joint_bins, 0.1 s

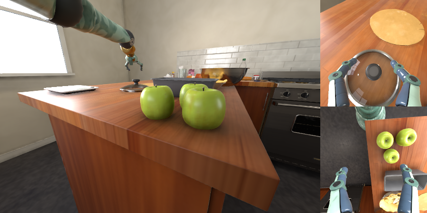R joints 115 10 -69 84 109 -115 -8, 357 27 1140, 0 0 -100, 0 100 0, 83, tips 0 -50 96, 0 49 97. L joints 112 47 -121 41 88 -40 121, 603 484 1024, 67 38 -64, 49 -87 0, 56, tips 0 34 96, 0 -33 97. Torso joints 334. Camera 117 48 1008, 83 48 -29, 50 -87 0

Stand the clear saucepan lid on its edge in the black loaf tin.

128 128 128 128 128 128 128 255 128 128 128 128 128 128 128 129 127 131 126 129 132 172 128 128 128 128 128 128 128
